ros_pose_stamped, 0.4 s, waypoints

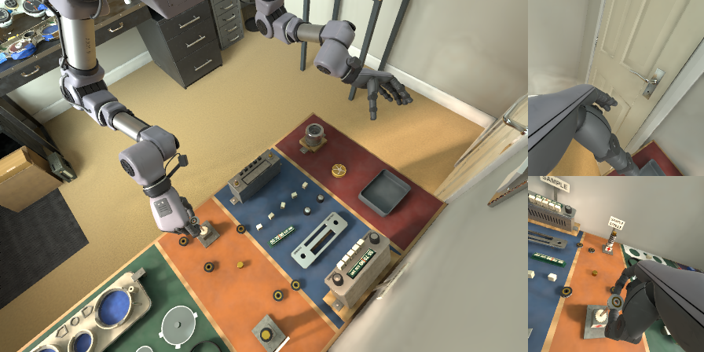R 339 -357 105, 8 16 -98, 91 -42 1, 13, tips 16 26 109, 22 64 110, 5 43 69, -11 41 61, -27 39 55. L 495 254 191, 79 -21 -58, -26 -97 -1, 96, tips 15 12 123, 26 -105 124, 5 -106 125, -16 -106 122, -40 -102 103. Base. Camera 681 -345 778, -41 28 -87, 67 73 -8
right_pose: {position: {x: 0.3391, y: -0.3572, z: 0.1048}, orientation: {x: -0.838, y: -0.539, z: -0.078, w: 0.045}}
right_gripper: {position: 0.0127}
right_thumb: {thumb_x: 0.0156, thumb_y: 0.0258, thumb_z: 0.1086}
right_index: {index_x: 0.0224, index_y: 0.0635, index_z: 0.1095}
right_middle: {middle_x: 0.0050, middle_y: 0.0435, middle_z: 0.0690}
right_ring: {ring_x: -0.0115, ring_y: 0.0410, ring_z: 0.0611}
right_little: {little_x: -0.0273, little_y: 0.0385, little_z: 0.0551}
left_pose: {position: {x: 0.4954, y: 0.2542, z: 0.1905}, orientation: {x: 0.880, y: -0.119, z: 0.457, w: 0.056}}
left_gripper: {position: 0.0960}
left_thumb: {thumb_x: 0.0150, thumb_y: 0.0120, thumb_z: 0.1231}
left_index: {index_x: 0.0259, index_y: -0.1054, index_z: 0.1244}
left_middle: {middle_x: 0.0050, middle_y: -0.1062, middle_z: 0.1253}
left_ring: {ring_x: -0.0161, ring_y: -0.1064, ring_z: 0.1217}
left_little: {little_x: -0.0397, little_y: -0.1020, little_z: 0.1032}
base: {forward: 0.0000, left: 0.0000, turn_left: 0.000}

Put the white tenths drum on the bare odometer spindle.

right_pose: {position: {x: 0.3405, y: -0.3571, z: 0.0996}, orientation: {x: -0.839, y: -0.537, z: -0.069, w: 0.062}}
right_gripper: {position: 0.0093}
right_thumb: {thumb_x: 0.0164, thumb_y: 0.0277, thumb_z: 0.1073}
right_index: {index_x: 0.0223, index_y: 0.0600, index_z: 0.1081}
right_middle: {middle_x: 0.0050, middle_y: 0.0435, middle_z: 0.0693}
right_ring: {ring_x: -0.0114, ring_y: 0.0404, ring_z: 0.0617}
right_little: {little_x: -0.0271, little_y: 0.0386, little_z: 0.0550}
